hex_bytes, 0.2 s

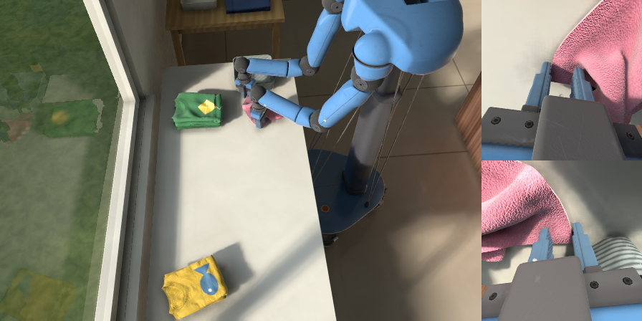R -39 1655 1531, 10 99 2, -86 8 50, 30. L 20 1655 1352, 4 100 7, 46 -8 88, 30. Base. Camera 1676, -4 83 56, 100 5 0

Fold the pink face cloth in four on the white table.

80080481880180C7F0AF17FE7FB8147F180B801AF2800800800
